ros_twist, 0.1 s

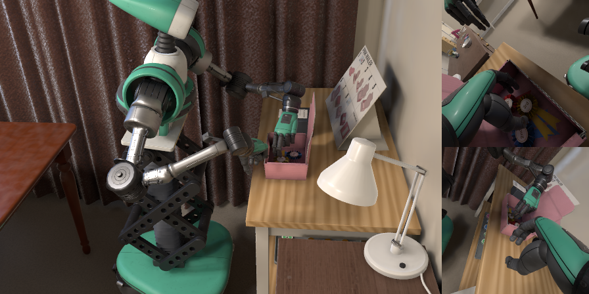R 359 -275 939, 6 17 -98, 31 93 18, 31, tips 15 24 124, 24 70 125, 6 70 125, -10 40 66, -22 39 59. L 448 -34 857, 0 -1 -100, 26 96 -1, 57, tips 15 -11 124, 24 -82 125, 7 -83 125, -10 -42 57, -22 -41 52. Base. Camera 475 -1549 1798, -14 84 -52, 99 13 -5

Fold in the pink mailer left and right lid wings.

right_twist: {linear: {x: 0.000, y: 0.000, z: 0.000}, angular: {x: 0.00, y: 0.00, z: 0.00}}
right_gripper: {position: 0.031}
right_thumb: {thumb_x: 0.000, thumb_y: 0.000, thumb_z: 0.000}
right_index: {index_x: 0.000, index_y: 0.000, index_z: 0.000}
right_middle: {middle_x: 0.000, middle_y: 0.000, middle_z: 0.000}
right_ring: {ring_x: 0.000, ring_y: 0.000, ring_z: 0.000}
right_little: {little_x: 0.000, little_y: 0.000, little_z: 0.000}
left_twist: {linear: {x: 0.010, y: 0.132, z: 0.119}, angular: {x: 0.01, y: 0.01, z: 0.26}}
left_gripper: {position: 0.057}
left_thumb: {thumb_x: 0.000, thumb_y: 0.000, thumb_z: 0.000}
left_index: {index_x: 0.000, index_y: 0.000, index_z: 0.000}
left_middle: {middle_x: 0.000, middle_y: 0.000, middle_z: 0.000}
left_ring: {ring_x: 0.000, ring_y: 0.000, ring_z: 0.000}
left_little: {little_x: 0.000, little_y: 0.000, little_z: 0.000}
cmd_vel: {linear: {x: 0.000, y: 0.000}, angular: {z: 0.00}}
